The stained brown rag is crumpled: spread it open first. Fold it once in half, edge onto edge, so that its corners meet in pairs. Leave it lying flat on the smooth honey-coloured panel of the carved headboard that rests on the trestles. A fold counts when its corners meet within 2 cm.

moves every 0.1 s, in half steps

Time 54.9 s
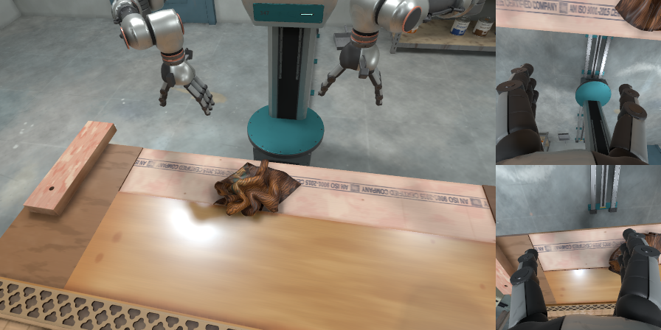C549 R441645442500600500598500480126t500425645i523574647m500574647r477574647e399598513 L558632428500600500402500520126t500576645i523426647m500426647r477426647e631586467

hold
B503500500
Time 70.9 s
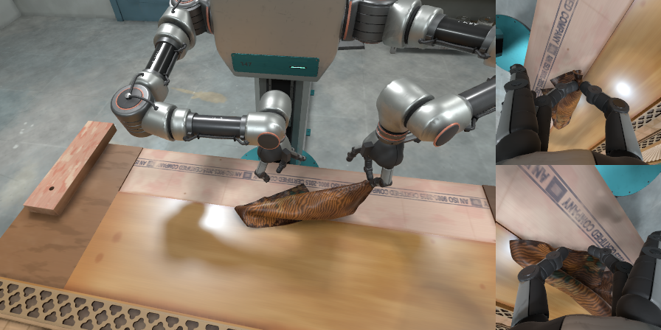C549 R506677396500600500580500560029t500475645i523601631m500522646r477601631e422619403 L563654372500600500521500402001t500511644i523416643m500493646r477423645e642592399

R575520482500534498500
R571522482498532500500
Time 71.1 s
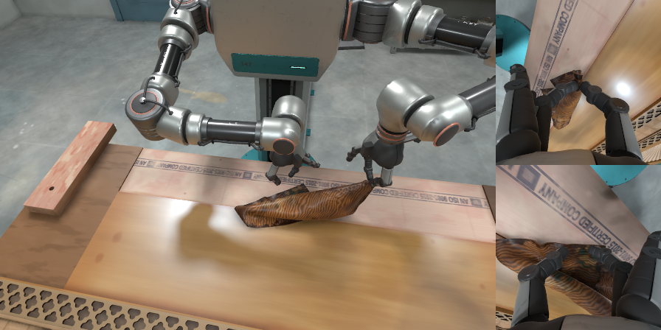C549 R514679394500600501587500549029t500475645i523601631m500522646r477601631e430622402 L563654372500600500521500402001t500511644i523416643m500493646r477423645e642592399

R563522484498530500500
R545524489498522498500
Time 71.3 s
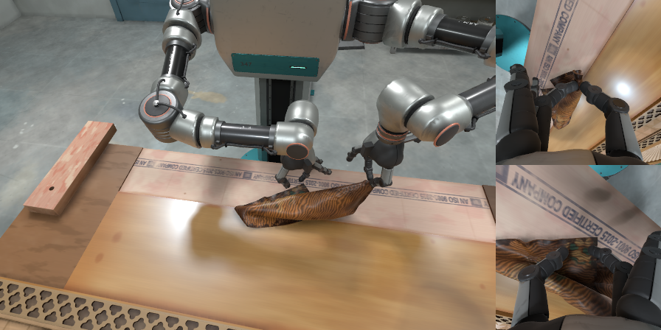C549 R521682392499600500592501539029t500475645i523601631m500522646r477601631e438623401 L563654372500600500521500402001t500511644i523416643m500493646r477423645e642592399

R528526492500512498500
R512528495
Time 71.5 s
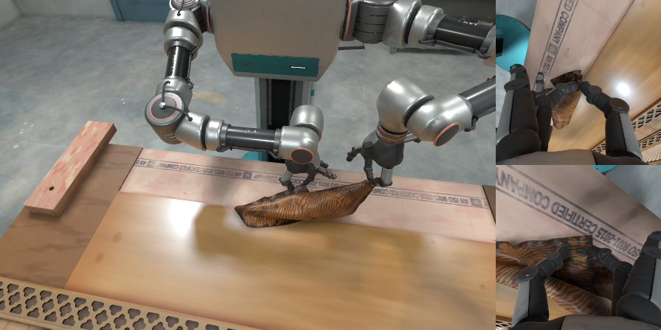C549 R523685391500600501593500536029t500475645i523601631m500522646r477601631e441625401 L563654372500600500521500402001t500511644i523416643m500493646r477423645e642592399

R502526500
R500518500
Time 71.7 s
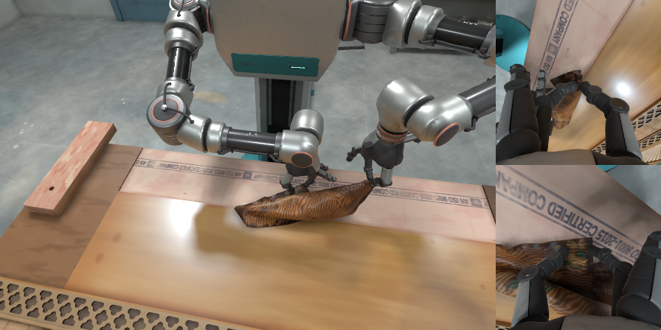C549 R523688391500600501593500536029t500475645i523601631m500522646r477601631e441627402 L563654372500600500521500402001t500511644i523416643m500493646r477423645e642592399

R500510500
R500506500
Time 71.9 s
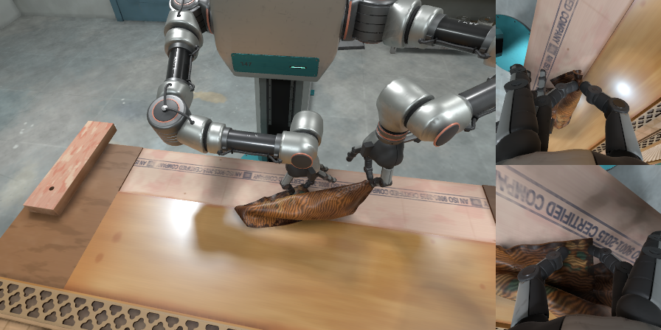C549 R523688391500600500593500536029t500475645i523601631m500522646r477601631e441627402 L563654372500600500521500402001t500511644i523416643m500493646r477423645e642592399

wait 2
Rt500503500i500502498m500498500r500502498
Rt500505500m500496500
hold
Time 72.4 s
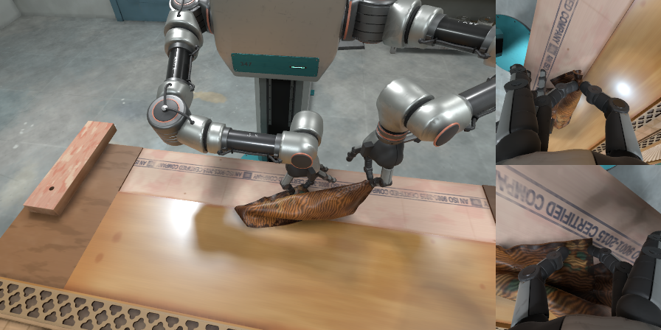C549 R523688391500600500593500536027t500476645i523600631m500521646r477600631e441627402 L563654372500600500521500402001t500511644i523416643m500493646r477423645e642592399

Rt500505500m500496500
Rt500505500m500496500
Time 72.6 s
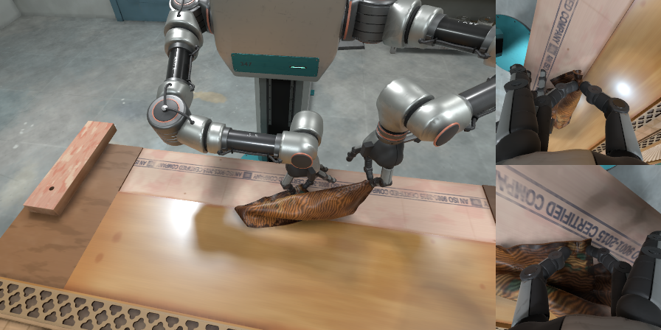C549 R523688391500600500593500536022t500479645i523600632m500519646r477600632e441627402 L563654372500600500521500402001t500511644i523416643m500493646r477423645e642592399

Rt500505500m500496500
Rt500505500m500496500
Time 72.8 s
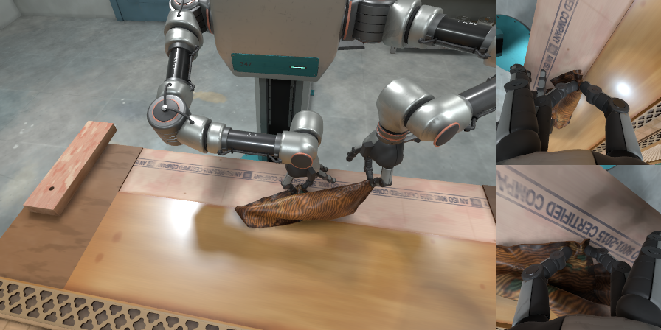C549 R523688391500600500593500536017t500481645i523600632m500517646r477600632e441627402 L563654372500600500521500402001t500511644i523416643m500493646r477423645e642592399

Rt500505500m500496500
Rt500505500m500496500
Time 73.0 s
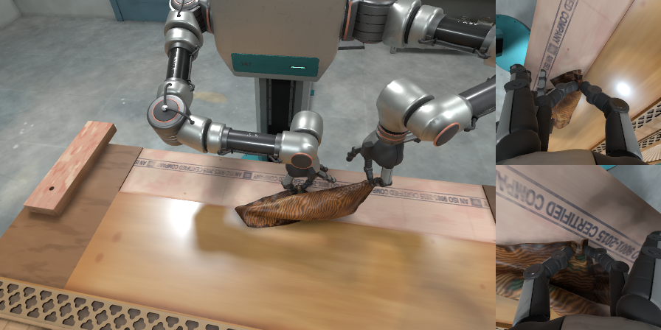C549 R523688391500600500593500536013t500484645i523600632m500515646r477600632e441627402 L563654372500600500521500402001t500511644i523416643m500493646r477423645e642592399

Rt500505500m500496500
Rt500505500m500496500
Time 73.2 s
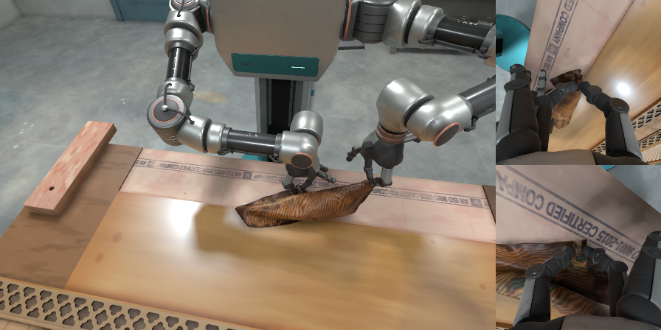C549 R523688391500600500593500536010t500486645i523600632m500513646r477600632e441627402 L563654372500600500521500402001t500511644i523416643m500493646r477423645e642592399

Rt500505500m500496500
Rt500505500m500495500
